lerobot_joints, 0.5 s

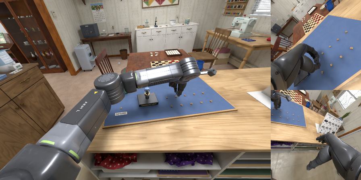R joints 9 130 28 120 111 -62 47, 428 -264 300, 0 0 -100, 100 0 0, 96, tips 15 -12 123, 21 106 124, 4 106 125, -13 107 122, -28 104 102. L joints 99 19 -84 72 51 -88 79, 680 121 98, 1 0 -100, -89 -45 0, 19, tips 15 -29 124, 24 -62 125, 6 -64 125, -10 -42 56, -22 -41 51. Torso joints 190. Base. Head 31 29. Camera 161 52 491, 66 46 -60, 52 -85 -8
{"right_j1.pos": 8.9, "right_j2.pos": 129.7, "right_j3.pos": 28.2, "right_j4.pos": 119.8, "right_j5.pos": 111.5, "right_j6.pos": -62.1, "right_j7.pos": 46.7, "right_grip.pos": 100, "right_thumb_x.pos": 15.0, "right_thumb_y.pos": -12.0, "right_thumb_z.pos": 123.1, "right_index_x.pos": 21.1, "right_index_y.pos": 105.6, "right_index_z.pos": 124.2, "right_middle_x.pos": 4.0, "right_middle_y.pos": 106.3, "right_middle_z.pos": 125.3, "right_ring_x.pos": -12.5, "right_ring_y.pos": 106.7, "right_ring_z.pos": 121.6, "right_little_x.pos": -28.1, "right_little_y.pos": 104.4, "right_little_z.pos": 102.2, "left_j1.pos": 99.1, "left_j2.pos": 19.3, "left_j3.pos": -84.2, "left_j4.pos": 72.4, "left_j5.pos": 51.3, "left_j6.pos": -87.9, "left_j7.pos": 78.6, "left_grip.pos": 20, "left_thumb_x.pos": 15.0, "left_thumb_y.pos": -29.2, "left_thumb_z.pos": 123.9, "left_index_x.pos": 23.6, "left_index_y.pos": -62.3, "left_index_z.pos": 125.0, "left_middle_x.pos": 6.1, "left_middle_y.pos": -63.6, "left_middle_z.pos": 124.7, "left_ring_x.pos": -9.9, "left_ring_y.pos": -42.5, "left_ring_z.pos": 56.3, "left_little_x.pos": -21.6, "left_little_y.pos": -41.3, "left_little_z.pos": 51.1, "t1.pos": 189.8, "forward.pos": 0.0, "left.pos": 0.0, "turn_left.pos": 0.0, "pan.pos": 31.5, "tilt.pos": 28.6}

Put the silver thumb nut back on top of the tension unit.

{"right_j1.pos": 9.0, "right_j2.pos": 129.7, "right_j3.pos": 28.2, "right_j4.pos": 119.8, "right_j5.pos": 111.4, "right_j6.pos": -62.1, "right_j7.pos": 46.7, "right_grip.pos": 100, "right_thumb_x.pos": 14.9, "right_thumb_y.pos": -12.0, "right_thumb_z.pos": 123.1, "right_index_x.pos": 21.1, "right_index_y.pos": 105.6, "right_index_z.pos": 124.3, "right_middle_x.pos": 3.9, "right_middle_y.pos": 106.3, "right_middle_z.pos": 125.3, "right_ring_x.pos": -12.6, "right_ring_y.pos": 106.7, "right_ring_z.pos": 121.6, "right_little_x.pos": -28.2, "right_little_y.pos": 104.3, "right_little_z.pos": 102.2, "left_j1.pos": 101.2, "left_j2.pos": 25.0, "left_j3.pos": -81.8, "left_j4.pos": 76.7, "left_j5.pos": 52.1, "left_j6.pos": -99.4, "left_j7.pos": 87.3, "left_grip.pos": 4, "left_thumb_x.pos": 16.0, "left_thumb_y.pos": -36.0, "left_thumb_z.pos": 122.2, "left_index_x.pos": 23.4, "left_index_y.pos": -58.6, "left_index_z.pos": 124.0, "left_middle_x.pos": 6.0, "left_middle_y.pos": -61.4, "left_middle_z.pos": 123.8, "left_ring_x.pos": -10.0, "left_ring_y.pos": -42.7, "left_ring_z.pos": 56.0, "left_little_x.pos": -21.0, "left_little_y.pos": -40.5, "left_little_z.pos": 51.9, "t1.pos": 189.8, "forward.pos": -0.1, "left.pos": 0.0, "turn_left.pos": 0.0, "pan.pos": 31.5, "tilt.pos": 28.6}
